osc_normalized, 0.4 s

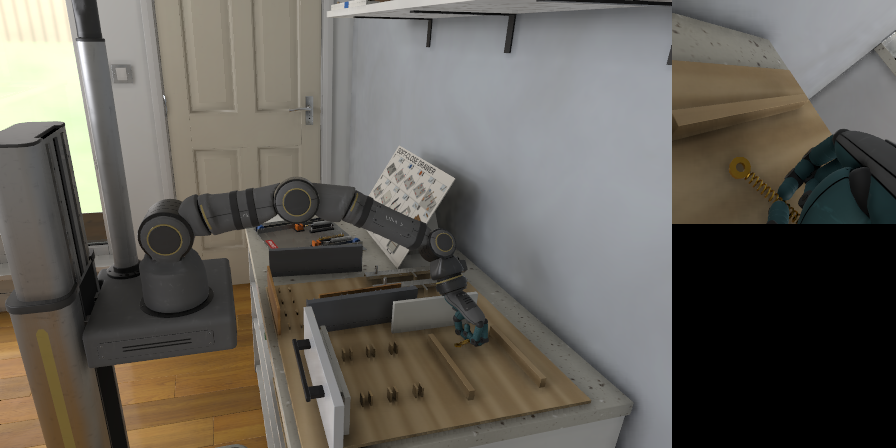R 650 -195 25, 0 0 -100, 33 -94 0, 0, tips 14 31 90, 15 48 91, 5 36 58. Base. Camera 159 -933 627, 24 90 -37, 97 -25 2

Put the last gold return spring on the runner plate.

[0.006, 0.129, 0.338, -0.001, -0.002, -0.020, 1.00, 0.000, 0.000, 0.000, 0.002, -0.006, 0.001, 0.000, 0.004, -0.018, 0.000, 0.000, 0.000]
